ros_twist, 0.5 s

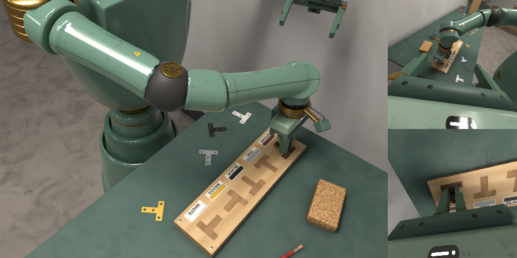R 539 75 32, 10 0 -99, 1 -100 0, 13. L 444 235 271, 26 -88 -40, -95 -30 3, 110. Camera 719 -481 676, -45 50 -74, 74 67 0

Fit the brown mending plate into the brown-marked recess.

right_twist: {linear: {x: -0.001, y: -0.001, z: -0.001}, angular: {x: 0.00, y: 0.00, z: 0.00}}
right_gripper: {position: 0.032}
left_twist: {linear: {x: 0.000, y: 0.000, z: 0.000}, angular: {x: 0.00, y: 0.00, z: 0.00}}
left_gripper: {position: 0.110}
